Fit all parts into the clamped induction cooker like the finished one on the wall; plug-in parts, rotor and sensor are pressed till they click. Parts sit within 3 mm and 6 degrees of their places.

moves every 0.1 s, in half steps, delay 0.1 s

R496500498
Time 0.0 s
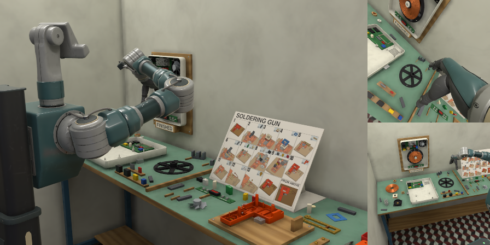C513 R466576664500600499565501576096t515488623i521606624m504606625r487607622l472604602e493550578

Rm500498500
Ri498500500m500481499r500489501l500498501
R497498501i496500500m500456485r500458494l502476507
Ri495500500m502445462r502436467l506446496
Rm502458456r503449447l507439468
Ri498500500m502482468r502476456l505460455
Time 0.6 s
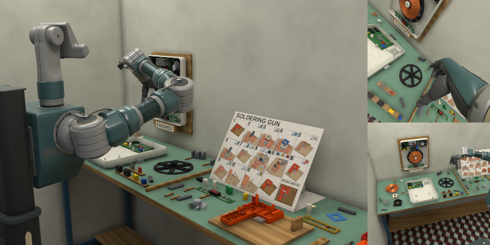C513 R466576664500600499565501576076t515488623i517605624m505553600r488550603l476563606e493550578

Rl501489465
Rm500499494l500501483
Ri500499500m500500496r500501495
R489510500t500506501i500494501l501500496
R478526499500502500500t500511501i500489501
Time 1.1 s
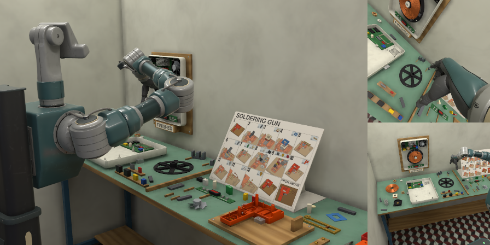C513 R466576664500600499565501576071t515488623i516604624m506544575r490540568l478539561e493550578

R467540501500504500500t500512501i499485501
R462546503500506500500t500513500i500486500
R460548502501506498500t500513500i500487500
R462550501500506500500t500513500i500488500
R462548501500506500500t500513500i500487500
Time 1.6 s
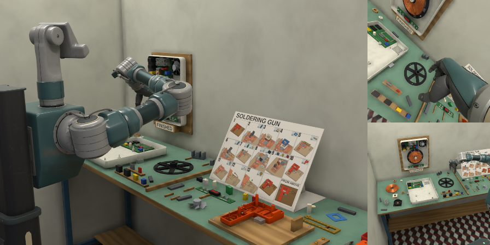C513 R458587665500600500568500573041t515507624i515583625m506544575r490540566l479539559e490555582

R462548501500506500500t500511500i500488500
R460548502500504500500t500510500i500493500
R461548500500504500500t500509500i500496500
R462548501500506500500t500504499i500493499m500500499
R462550501500506500500t502524493i504472491m500500497r500500498l500500498
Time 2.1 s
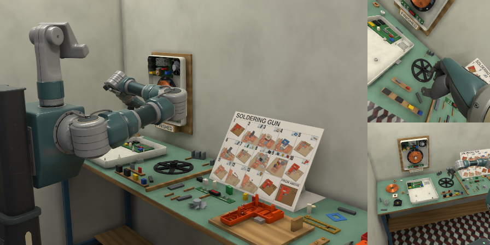C513 R448600665500600500571501570019t515523624i515570625m506544575r490540566l479539559e486560587

R462548501500506500500t500502500i500499500m500499500r501500500l500500501e478530521
R462548501t501516496i501487496m500500499r500500499l500500499e478526519
R462548501501504498500t499490503i497515504m500500502r500500501l500500501e477514518
R462548501501506498500i498509502e474514519
R461548500500506500500m500500501e474526519
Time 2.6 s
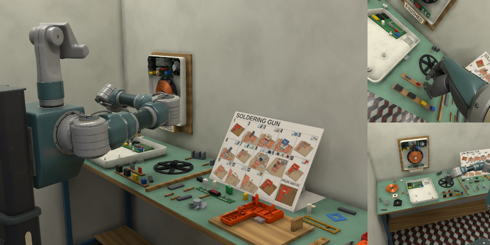C513 R439613665500600500574500567003t516534623i516560624m506544574r490540565l479539559e480566592

R462548501500506500500
R465550500500504500500
R465552500500504500500
R471544500502504501500
R478538499
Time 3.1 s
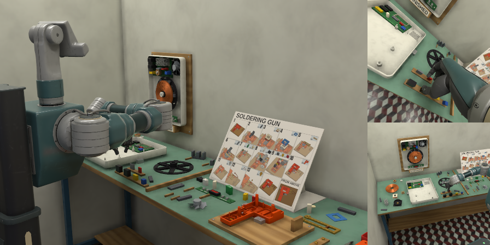C513 R430626666500600500578500563014t515526624i515567625m506544574r490540566l478539559e473573596

R489524500500502500500
R496512498
hold
hold
hold
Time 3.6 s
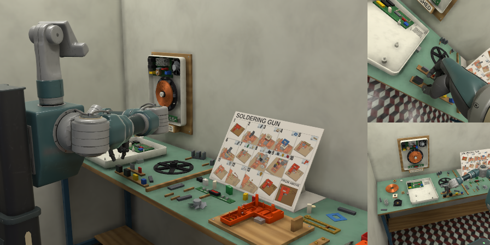C513 R428630666500600500578500562014t515526624i515567625m506544574r490540566l478539559e472575596

hold
hold
R498498499
hold
R497498497
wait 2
R500502500
R499516506
R498530510
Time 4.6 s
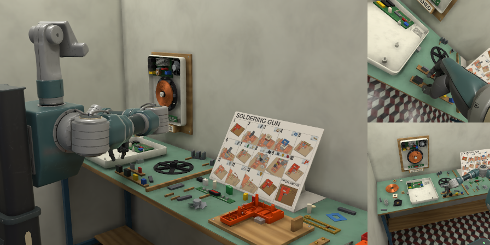C513 R428631666500600500578500562014t515526624i515567625m506544574r490540566l478539559e471575596

R498540510e490536502
R499542506e492550499
R498534504e495542496
R500520500e496522498
R498510499
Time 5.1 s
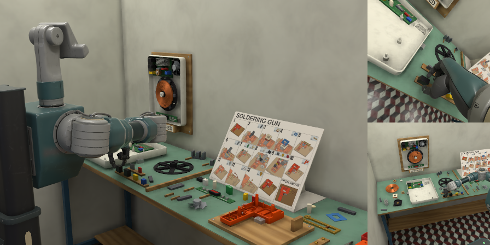C513 R428640668500600500578500562014t515526624i515567625m506544574r490540566l478539559e469584596

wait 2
R499498497
Rt500503500i500498500
Rt500505500i500496500
Rt500505500
Rt500504500i500496500
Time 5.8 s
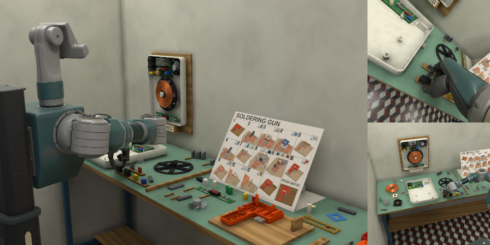C513 R428641668500600500578500562010t515529624i515565625m506543574r490540566l478539559e469584596

Rt500504500i500496500
Rt500504500i501495500
Rt500504500i500501500
Rt500503499i500496499
Rt500507497i501490497m500500497r500500497l501500498
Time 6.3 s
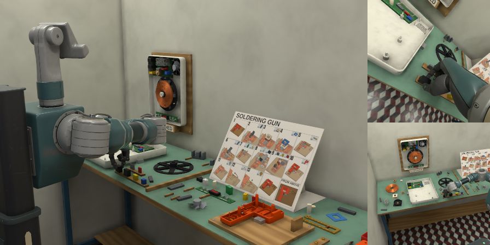C513 R428641668500600500578500562005t515533625i516563626m506544574r490540566l478539559e469584596

Rt501511496i502485495
Ri502487496m500500497r500500497l501500497
Rt501512496m500500497r500500497l501500497
Rm500500497r500500497
R498500499m500500497r500500497l500500498
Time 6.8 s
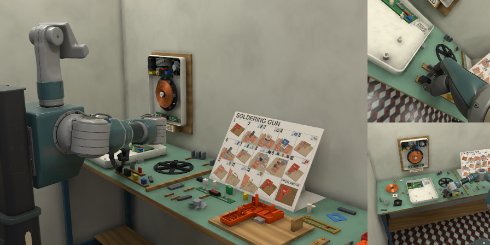C513 R428641668500600500578500562003t515534624i515561625m506544570r490540561l479539555e470584596

Rm500500497r500500497l500500498
hold
Rt501511497i502487496m500500497r500501497l500501498
R499492497
R499480497m500500497
R499456497r499501499l500501499
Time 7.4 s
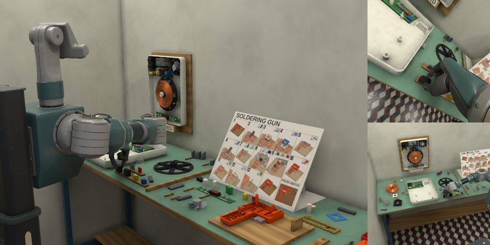C513 R428640668500600500578500562004t515533624i515561625m506544565r490541557l479540552e470583596

R502436501
R521424507500498500500t501512496i502488496m500501499r499501499l500501499
R545426518500494500500
R573446528500492500500
R591470536500492500500r500502499e538488478
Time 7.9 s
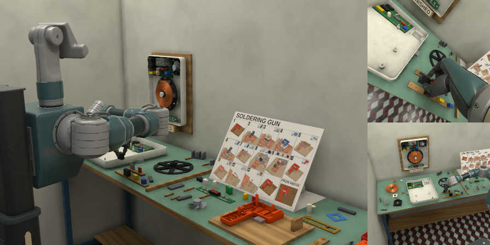C513 R434623671500600500576500564004t515533624i516560625m506545563r490542556l478541551e475573595

R598488540500492500500
R598496540501492498500
R598496540503490499500
R598496540502490501500
R598496540500492500500
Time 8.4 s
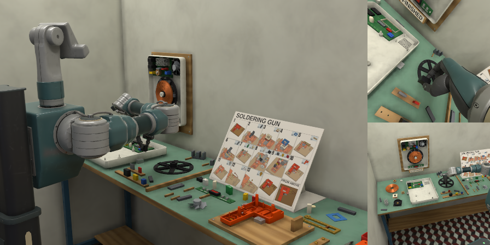C513 R459621682500600500571500570004t515533624i516560625m506545563r490543556l478541551e482572590

R595496538501492498500
R589496536501492498500
R580496532503492499500
R557498524
R535498516501496498500
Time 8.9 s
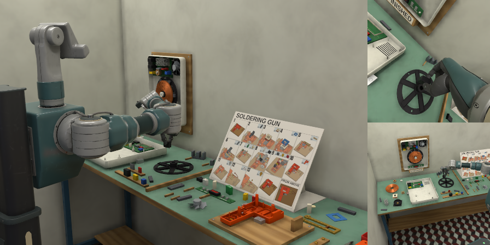C513 R483620692500600500566500575004t515533624i516560625m506545563r490543556l478541551e482572590

R515498507
hold
hold
hold
hold
hold
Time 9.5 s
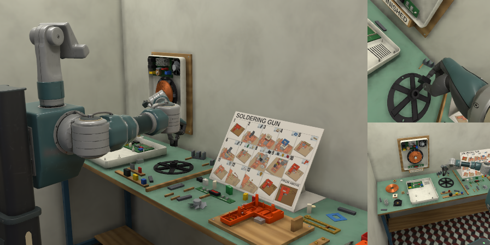C513 R487620693501600500565500576004t515533624i516560625m506545563r490543556l478541551e481572591

R496500498
R495500498
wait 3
B500502500
B501507499
B502514497
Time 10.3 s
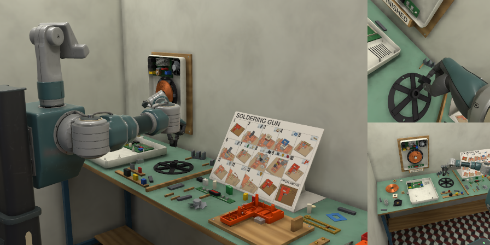C513 R486620693500600500565500576004t515533624i516560625m506545563r490543556l478541551e481572591

B503522495
R495500502500500500500 B503530493
B504537492
B505544490
B506549489
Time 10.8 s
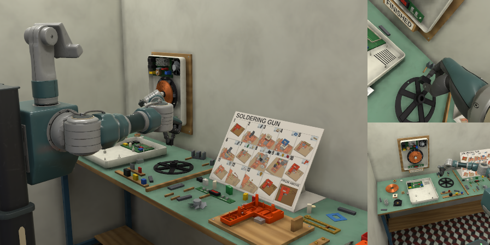C513 R480620702500600500566500575004t515533624i516560625m506545563r490543556l478541551e471572601

B507554488
B508559487
B508563486
B508566485
Rt502512497 B508568485
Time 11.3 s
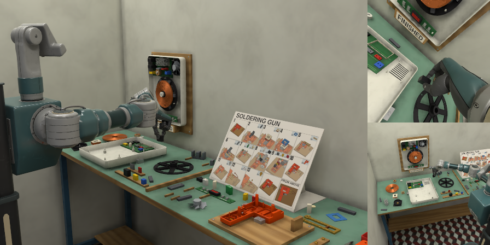C513 R467621720500600500570500571004t515533624i516560625m506545563r490543556l478541551e453572621

B509569485
B509569485
B509569485
B509568484
B508566485
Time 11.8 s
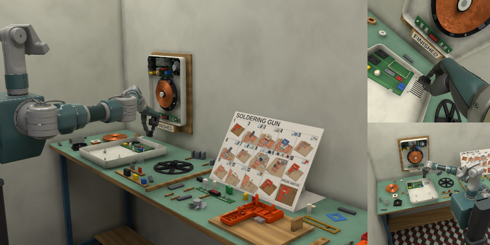C513 R453621743500600500574500567004t516533624i516560625m506545563r490543556l478541551e434572644

B508563486
B507559487
B507554488
B506549489
R499498497 B506543490
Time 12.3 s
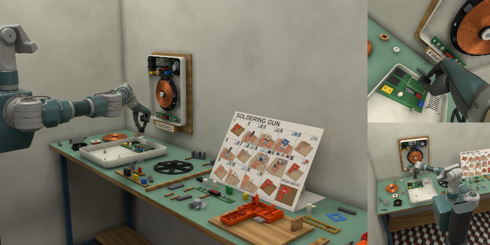C513 R442621764500600500577500564004t516533624i516560625m506545563r490543556l478541551e418572665

B505536491
B504529493
B502523495
B501516497
hold
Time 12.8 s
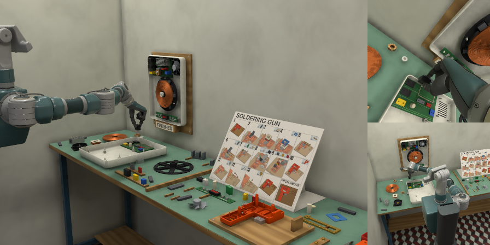C513 R437621774500600500579500562004t516533624i516560625m506545563r490543556l478541551e411572675

hold
hold
hold
hold
hold
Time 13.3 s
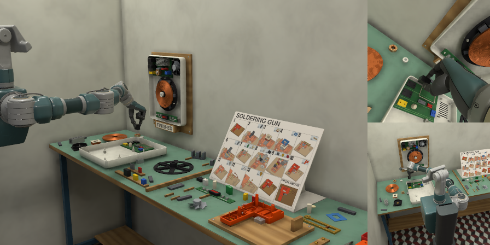C513 R437620774500600500579500562004t516533624i516560625m506545563r490543556l478541551e411572675

R490518502
R488536503
R485542504
R489530504
R493518501
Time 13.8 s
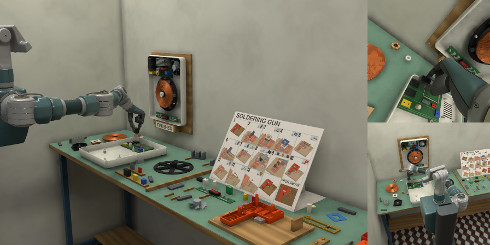C513 R434627776500600500579500562004t516533624i516560625m506545563r490543556l478541551e410575676

hold
R496498498
hold
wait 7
R499498497
hold
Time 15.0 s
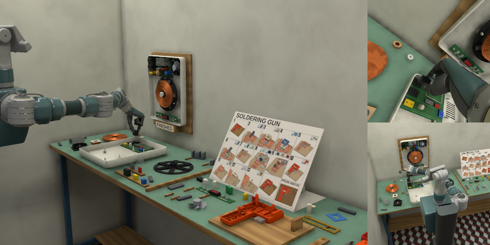C513 R434629776500600500579500562004t516533624i516560625m506545563r490543556l478541551e410576676

hold
hold
R500514500497500503500
R502528501496500505500
R501530503496498505500
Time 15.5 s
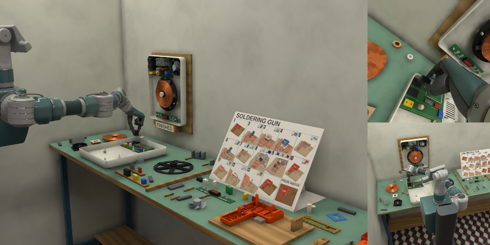C513 R435630776499600498579502562004t516533624i516560625m506545563r490543556l478541551e408577678

R500522500
R498512499
hold
hold
R498502499
R498504499
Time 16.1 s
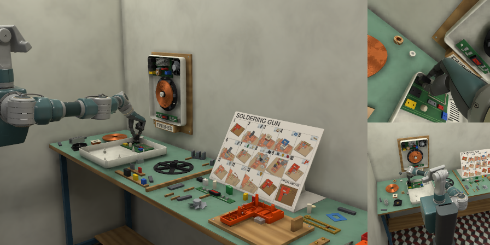C513 R435635776497600497578504562004t516533624i516560625m506545563r490543556l478541551e407579678

R497506497
R497506497
hold
hold
hold
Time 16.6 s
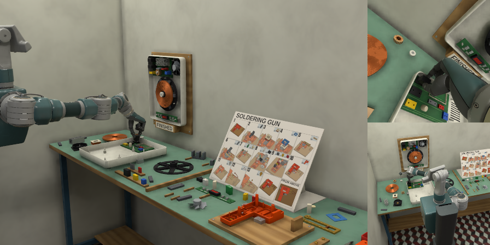C513 R435636776498600497578504562004t516533624i516560625m506545563r490543556l478541551e407579678

R496508498t501520493i503480492r500500501
R496514498t503528488i506472487
R497518497t503529487i506472486
R497520497t504530487i506471486
R497520497t503529487r500500499
